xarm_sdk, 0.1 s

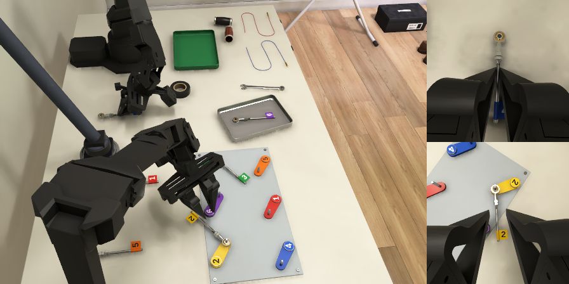R 250 -220 76, 26 -39 -88, -80 -60 3, 24. L 44 172 13, -56 -2 -83, -1 100 -2, 5. Camera 204 -652 801, 9 65 -75, 99 -12 1
right.set_servo_cartesian([250.2, -219.9, 76.4, 178.1, -27.8, -52.2])
right.set_gripper_position(305)
left.set_servo_cartesian([43.5, 171.8, 12.6, -178.6, -34.3, 179.7])
left.set_gripper_position(60)

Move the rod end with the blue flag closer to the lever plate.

left.set_servo_cartesian([42.6, 174.1, 13.6, -179.7, -34.6, 180.5])
left.set_gripper_position(0)
